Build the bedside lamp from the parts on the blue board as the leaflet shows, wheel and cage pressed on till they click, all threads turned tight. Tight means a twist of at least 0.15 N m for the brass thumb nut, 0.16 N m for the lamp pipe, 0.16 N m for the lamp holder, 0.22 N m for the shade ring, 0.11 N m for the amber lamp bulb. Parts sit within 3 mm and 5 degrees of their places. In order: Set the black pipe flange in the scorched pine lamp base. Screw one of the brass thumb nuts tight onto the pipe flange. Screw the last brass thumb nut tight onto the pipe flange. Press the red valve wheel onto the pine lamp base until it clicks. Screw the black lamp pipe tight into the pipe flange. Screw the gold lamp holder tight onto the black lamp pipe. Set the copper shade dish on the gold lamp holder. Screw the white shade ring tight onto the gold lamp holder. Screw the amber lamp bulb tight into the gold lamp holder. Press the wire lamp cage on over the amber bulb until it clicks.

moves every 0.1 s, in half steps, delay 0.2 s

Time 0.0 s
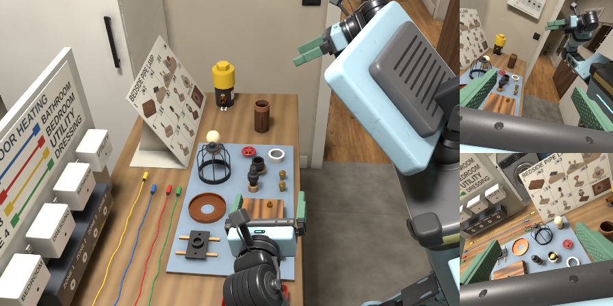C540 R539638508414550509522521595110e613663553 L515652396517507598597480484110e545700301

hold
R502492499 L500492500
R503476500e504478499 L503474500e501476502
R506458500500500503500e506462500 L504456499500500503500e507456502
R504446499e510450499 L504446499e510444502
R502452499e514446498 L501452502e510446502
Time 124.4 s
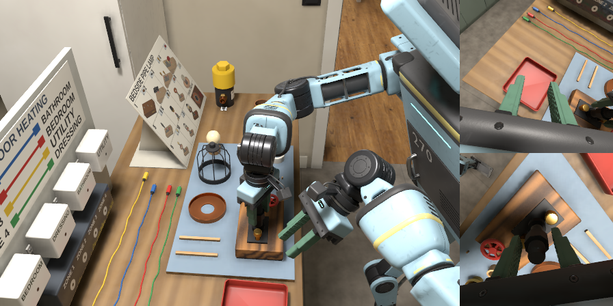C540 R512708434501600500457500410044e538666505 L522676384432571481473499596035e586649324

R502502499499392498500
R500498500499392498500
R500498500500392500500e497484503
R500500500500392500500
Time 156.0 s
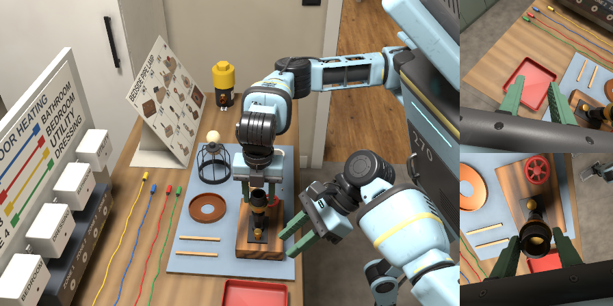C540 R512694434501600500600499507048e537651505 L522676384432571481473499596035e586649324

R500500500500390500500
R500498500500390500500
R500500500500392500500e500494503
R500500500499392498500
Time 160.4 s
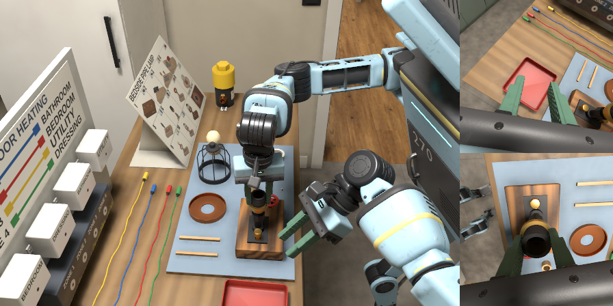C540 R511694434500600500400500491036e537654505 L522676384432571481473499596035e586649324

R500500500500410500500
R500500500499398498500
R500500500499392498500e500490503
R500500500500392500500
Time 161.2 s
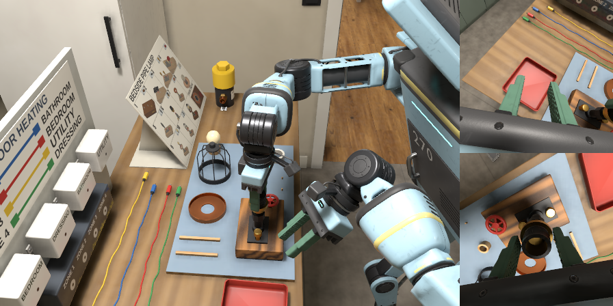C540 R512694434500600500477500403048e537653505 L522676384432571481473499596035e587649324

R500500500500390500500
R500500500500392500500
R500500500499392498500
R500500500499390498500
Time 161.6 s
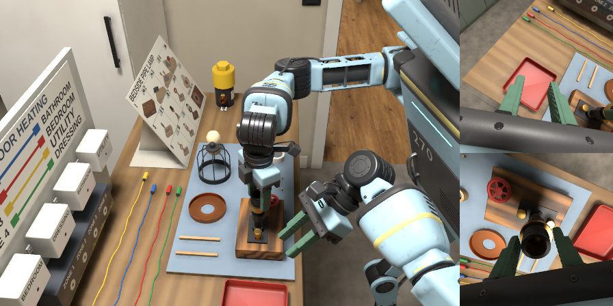C540 R512694434500600500564500424048e537651505 L522676384432571481473499596035e586649324

R500500500500392500500e498492501
R500500500498392501500
R500500500498390501500
R500498500500390500500
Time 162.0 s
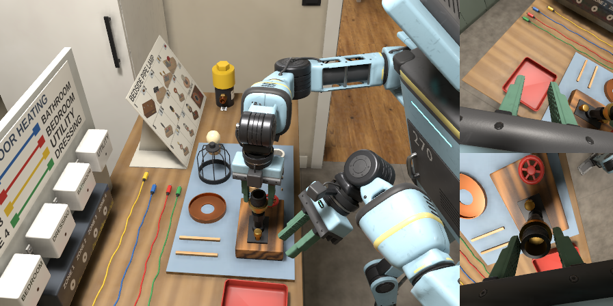C540 R512694434501600499599499485048e537651505 L522676384432571481473499596035e586649324

R500500500500392500500e500492497
R500500500500392500500
R500500500500392500500
R500502500500392500500
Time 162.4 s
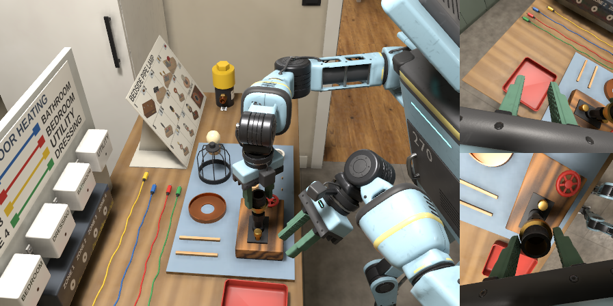C540 R512694434501600499578499563048e537650505 L522676384432571481473499596035e586649324

R500500500500390500500e500494500
R500500500500398500500
R500500500498438501500
R500500500500478500500
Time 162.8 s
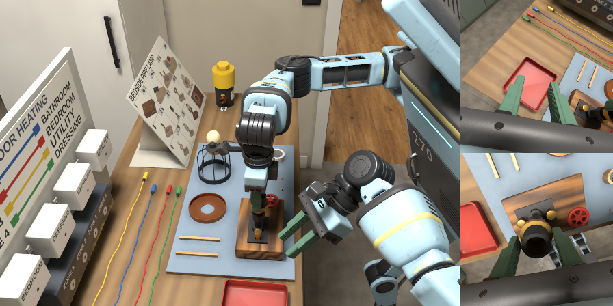C540 R512694434501600500506500600048e537650505 L522676384432571481473499596035e586649324

hold
hold
R500502500500534500477
R500502500500570500500
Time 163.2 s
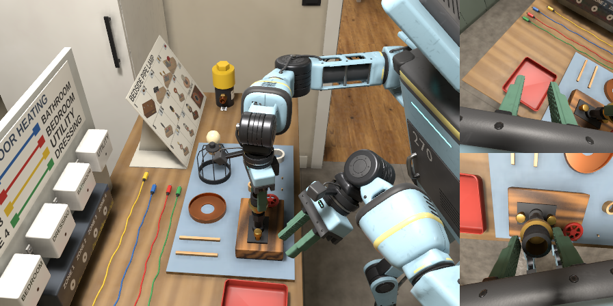C540 R512694434501600500478500598048e537649505 L522676384432571481473499596035e586649324

R500502500500594500500e500500503
R500500500500606500500
R500500500500612500500
R500500500500614500500
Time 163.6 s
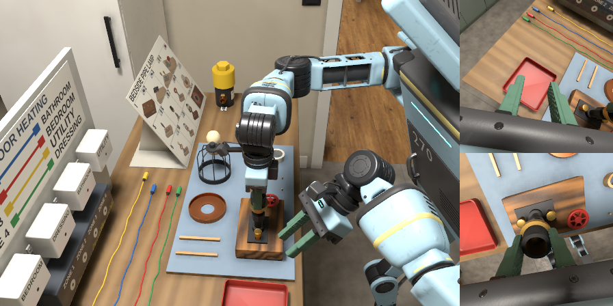C540 R512694434501600500532500595036e537650505 L522676385432571481473499596035e586649324

R500500500500614500500e500500500
R500500500500614500500
R500500500500614500500
R500500500500614500500e500500500
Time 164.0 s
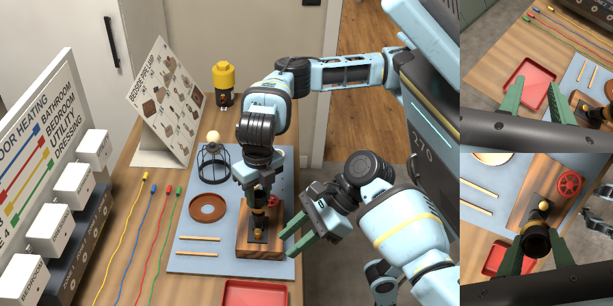C540 R511695434501600499593499537036e537651506 L522676384432571481473499596035e586649324

R500500500502614499500
R500500500502614499500
R502500499500612500500
R502500499500612500500e500500500
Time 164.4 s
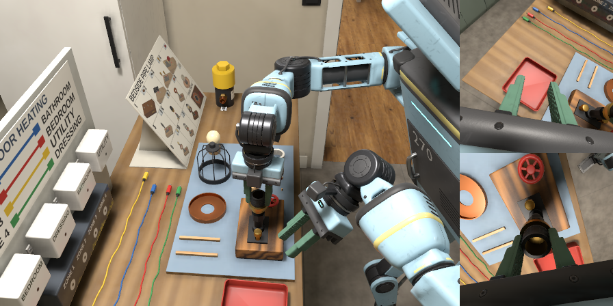C540 R511695434501600499593499463036e537651506 L522676384432571481473499596035e586649324

R502500499502614499500
R502500499502614499500
R502500499500614500500
R502500499500610500500e500502500
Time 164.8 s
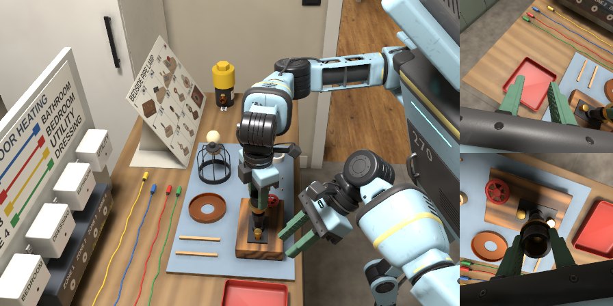C540 R511695434500600499522499403036e537653505 L522676385432571481473499596035e586649324

R502500499500588500500
R502500499500560500500
R502500499499530498500
R502500499499510498500
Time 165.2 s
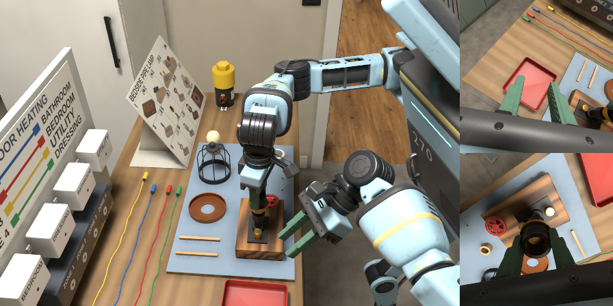C540 R511695434499600500457499410036e537653505 L522676385432571481473499596035e586649324

hold
hold
R502500499500520500500
R502500499500538500500
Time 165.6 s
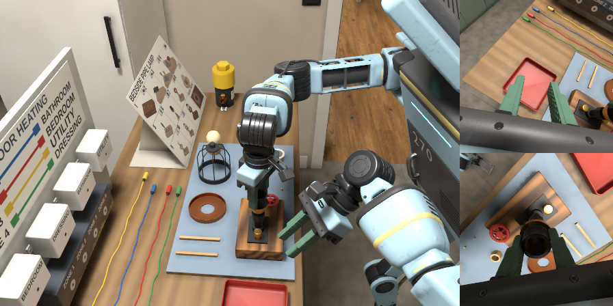C540 R511695434499600500445499417036e537653505 L522676384432571481473499596035e586649324

R502500499499538498500
R502500499499532498500
R502500499500520500500
hold
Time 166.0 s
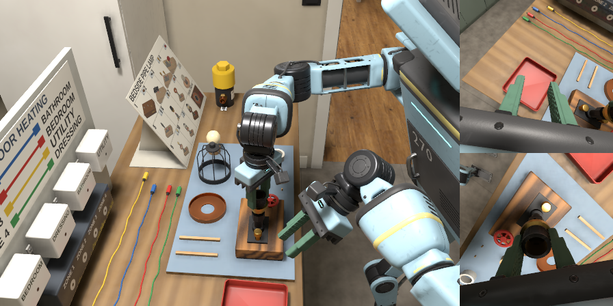C540 R511695434500600500427500431036e537654505 L522676384432571481473499596035e586649324

hold
R502500499500500500540
R502500499500500500540
R500500500500502500540
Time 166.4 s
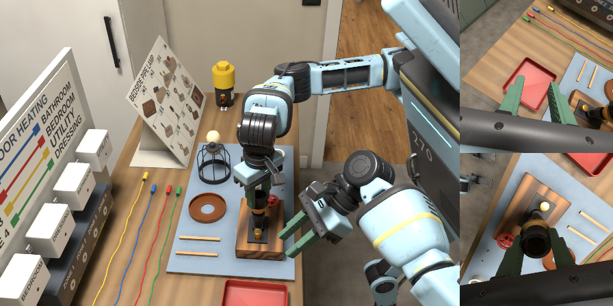C540 R511695434499600500424500435036e537654505 L522676385432571481473499596035e586649324

R498502501500502500540
R498502501500500500539e500494500
Re500492500
hold
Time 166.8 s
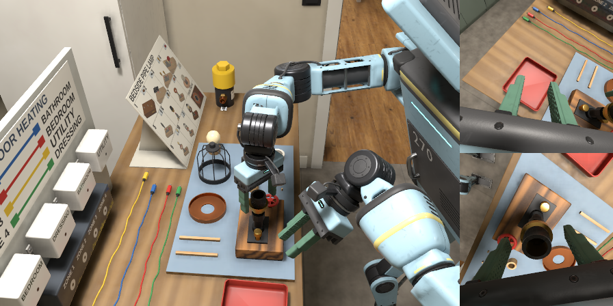C540 R511695434500600500423500436092e537654505 L522676384432571481473499596035e586649324

hold
R500496500
R500478500
R500458500500494500500
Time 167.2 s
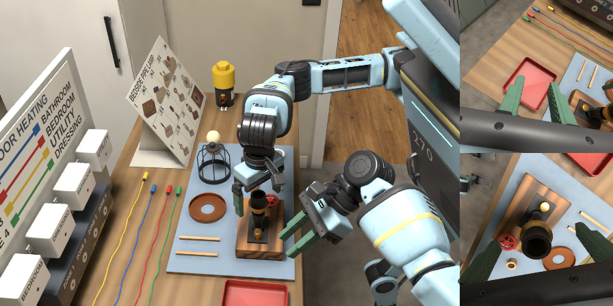C540 R511695434500600500423500436110e537653505 L522676384432571481473499596035e586649324

R498444504500462506500
R495442512499428511500
R491450526500410516500
R488460539504402517500e500474552
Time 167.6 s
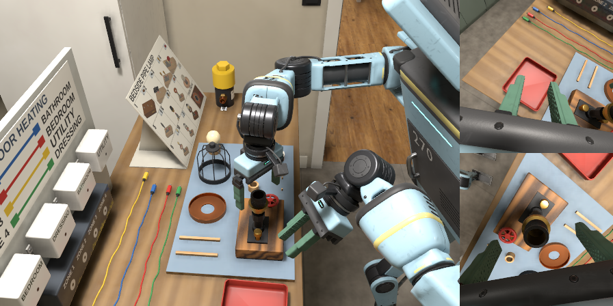C540 R511687434498600500432498427110e537649505 L522676384432571481473499596035e586649324

R485476550507398518500
R482492555510398518500
R479510555514400520500
R476522549515400521500
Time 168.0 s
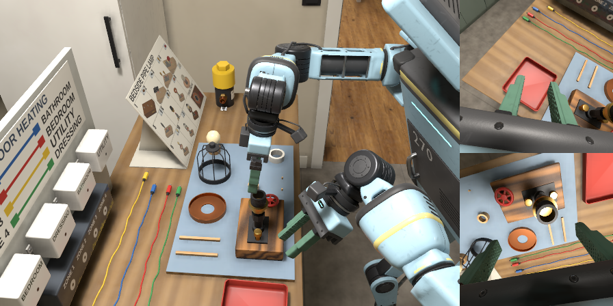C540 R509678442486599496498496400110e537644515 L522676384432571481473499596035e586649324

R477534544518400521500e510510557
R477542538522402523500e511508553
R476544534525402523500
R476546531528404523500
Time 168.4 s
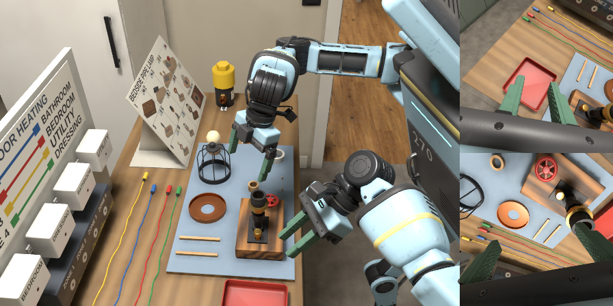C540 R503684454473596492574515434110e539647532 L522676384432571481473499596035e586649324

R475548526532404525500
R474550522535406525500e510508531
R472552519536408527500e508506522
R470550515540408529500e507508518
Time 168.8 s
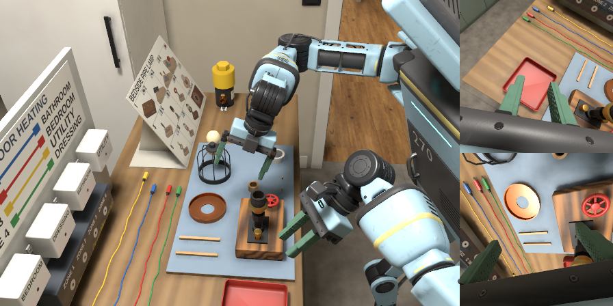C540 R498694460463592489592538505110e542650540 L522676384432571481473499596035e586649324

R471552512543410529500e506508513
R469552510545410528500e503506510
R470550508549412529500e501504504
R467550505550416531500e499502496
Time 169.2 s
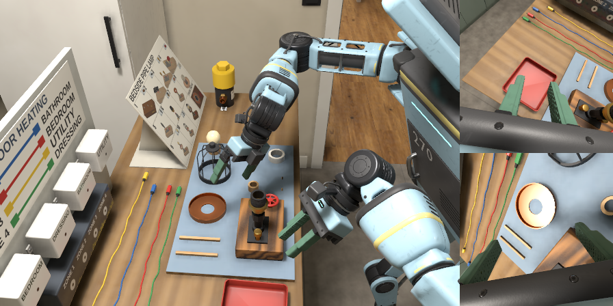C540 R493704463453587487562543565110e543651542 L522676384432571481473499596035e586649324

R466546497553418531500
R466546495552424530500
R472540495534450518500
R479528497515478508500
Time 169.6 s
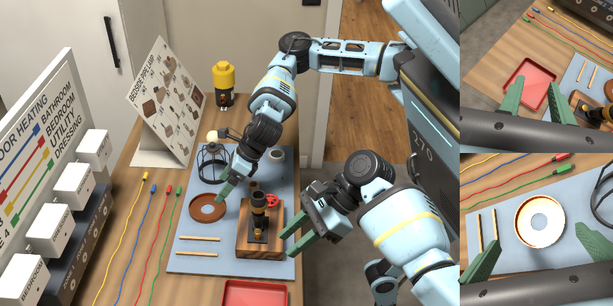C540 R484717464441580485491512599110e542652541 L522676384432571481473499596035e586649324

R490514498504494505500
hold
R499500498500500500500
hold
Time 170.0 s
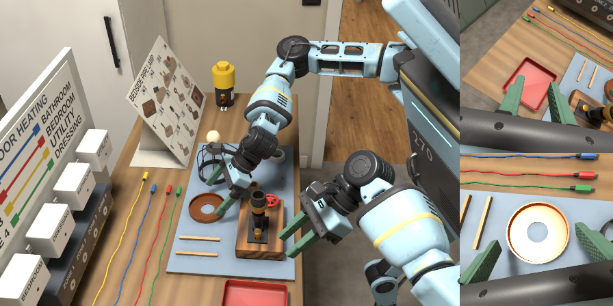C540 R481722463439577484474500597110e542654539 L522676384432571481473499596035e586649324

R500500500
R498502501
R487516498
R476530494499502498500
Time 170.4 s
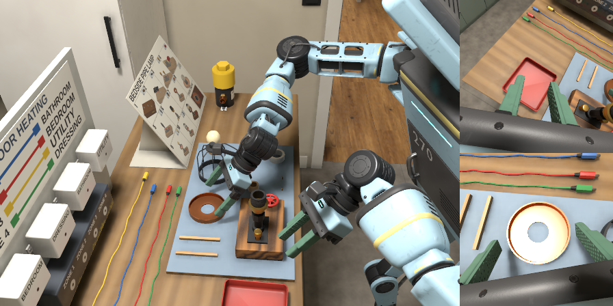C540 R480722463439577484474500597110e542654539 L522676384432571481473499596035e586649324

R474534494
R479528494
R490516498
R497506500
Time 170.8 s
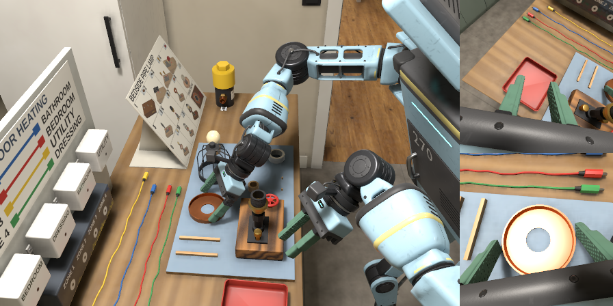C540 R475729462439578484475500597110e540658534 L522676384432571481473499596035e586649324

hold
hold
R500500500498500501486
hold
R500500500500500500500
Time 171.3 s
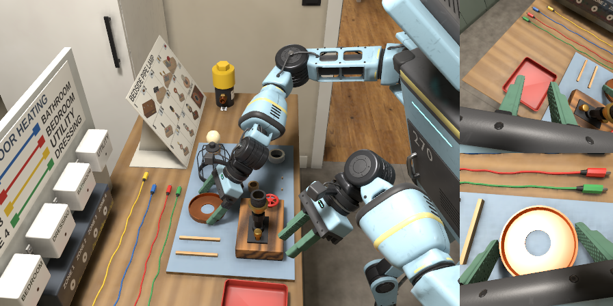C540 R475729462439578484475500597110e540658534 L522676384432571481473499596035e586649324

hold
R500496500
R502478499500498500500
R505454496500496500500
R514426488500494500500
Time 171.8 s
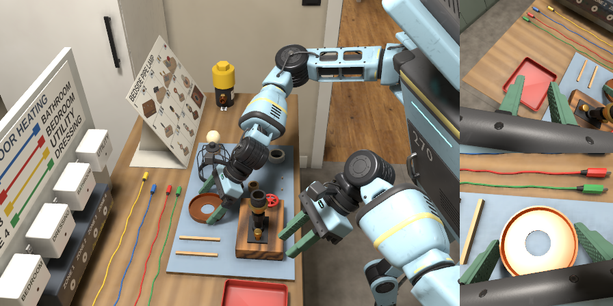C540 R475729461439578484475501597107e541657535 L522676384432571481473499596035e586649324

R523406480500492500500e502442514
R530396474500490500500
R538396470502488499500
R543396464502488499500
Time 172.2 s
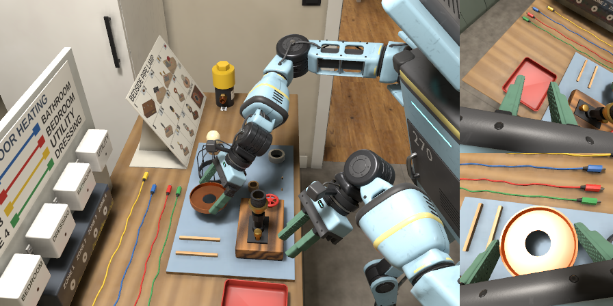C540 R478714459439577481471501596107e541649537 L522676384432571481473499596035e586649324

R547402460500488500500
R554410456500488500500
R562418449500488500500e503450479
R571438442500488500500e500456466
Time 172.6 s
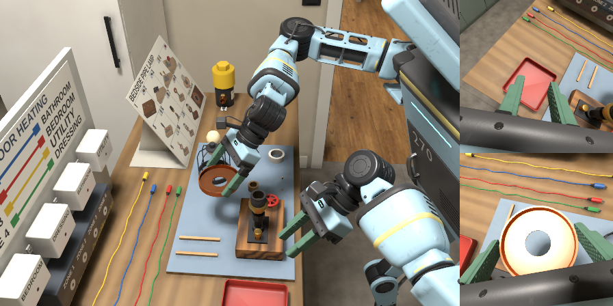C540 R487692452441577476462500593107e542638537 L522676384432571481473499596035e586649324

R577464436500490500500e497466463
R570498443499492498500
R553520454500492500500
R530532474500494500500
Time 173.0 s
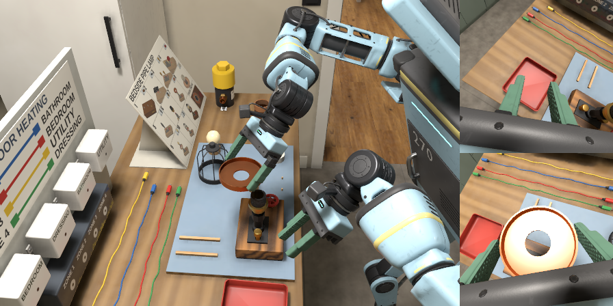C540 R504678438444577471454500589107e541628529 L522676384432571481473499596035e586649324

R512530490
R504516499
R501506502
hold
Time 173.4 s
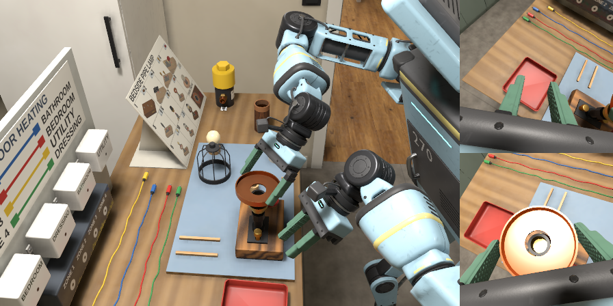C540 R510684433445577469451500587107e540631526 L522676384432571481473499596035e586649324

hold
R499506498
R499510498
R499508498
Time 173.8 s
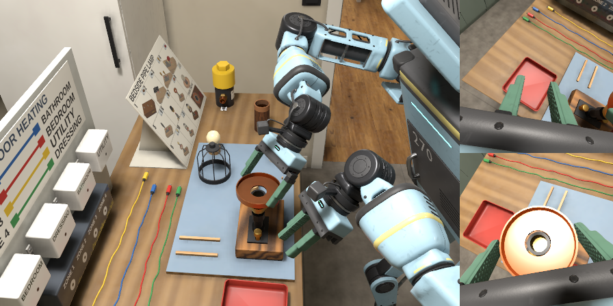C540 R510685433445577469451500587107e540631526 L522676384432571481473499596035e586649324

hold
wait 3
R501502502
R501504502
R501508502
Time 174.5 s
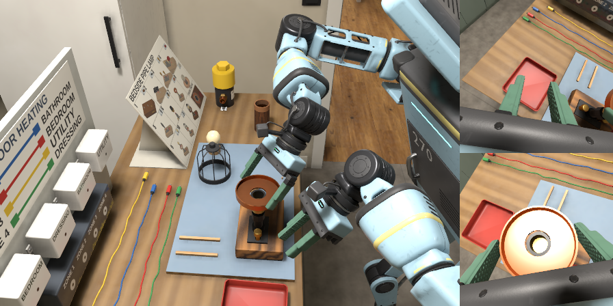C540 R510686433445577469451500587107e540632526 L522676384432571481473499596035e586649324

R500510500
R500512500
R500512500
R500510500
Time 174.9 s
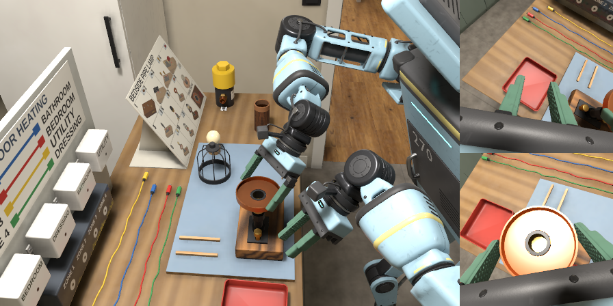C540 R510688433445577469451500587107e540633526 L522676384432571481473499596035e586649324

R500510500
R500510500
R500512500
R502512499
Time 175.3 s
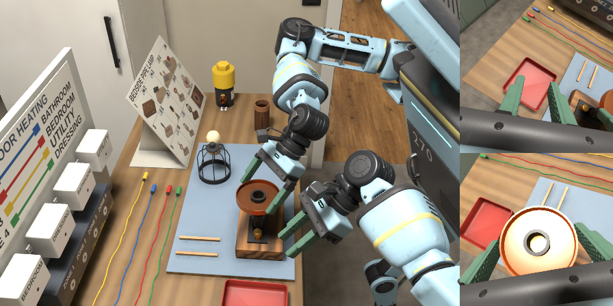C540 R510691433445577469451500587107e539634526 L522676384432571481473499596035e586649324

R500510500
R500510500
R501508502
R501504502
